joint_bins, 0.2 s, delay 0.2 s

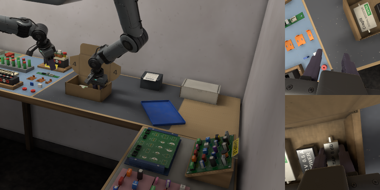R joints 26 13 -72 64 -28 -52 95, 407 -43 20, 23 0 -97, 0 -100 0, 29. L joints -12 42 -36 116 -16 -64 32, 332 212 161, 38 0 -93, -53 -82 -22, 45. Torso joints 773. Base. Camera -976 -685 736, 87 25 -42, 31 -95 9

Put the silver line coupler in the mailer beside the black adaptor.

128 128 128 128 128 128 128 119 128 128 128 128 128 128 128 123 128 128 128 128
